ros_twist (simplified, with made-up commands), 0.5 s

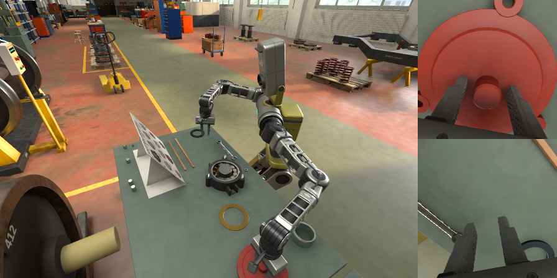R 409 69 124, 0 0 -100, 100 7 0, 28. L 95 726 29, 0 0 -100, 59 -81 0, 50. Base. Camera 238 1043 774, 12 -81 -58, -99 -15 0

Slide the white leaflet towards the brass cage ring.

right_twist: {linear: {x: 0.000, y: 0.000, z: 0.000}, angular: {x: 0.00, y: 0.00, z: 0.00}}
right_gripper: {position: 0.028}
left_twist: {linear: {x: 0.000, y: -0.003, z: 0.110}, angular: {x: 0.00, y: 0.00, z: -0.01}}
left_gripper: {position: 0.050}
cmd_vel: {linear: {x: 0.000, y: 0.000}, angular: {z: 0.000}}
